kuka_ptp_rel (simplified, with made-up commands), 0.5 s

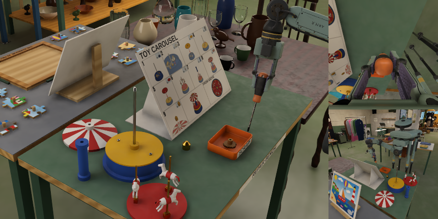R joints 87 105 -72 106 -54 101 100, 589 -171 148, -8 25 -96, -96 -30 0, 32. Torso joints 620. Base. Camera -20 1034 835, 55 -65 -52, -74 -67 4

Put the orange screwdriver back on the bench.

PTP_REL {A1 0.25, A2 -3.12, A3 -4.28, A4 -4.22, A5 -5.09, A6 -0.10, A7 -6.49}
GRIP(27.4)
